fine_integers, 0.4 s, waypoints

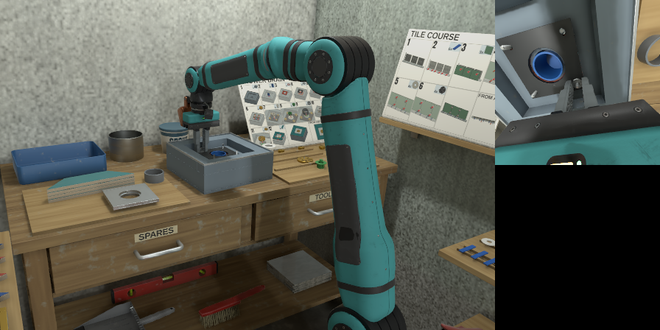R 757 74 84, 0 0 -100, -5 100 0, 18. Camera -466 682 517, 79 -51 -34, -53 -85 3
75739,7448,8413,712,-31388,-46,1799

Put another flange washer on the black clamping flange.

75726,7393,9004,712,-31377,-42,3199
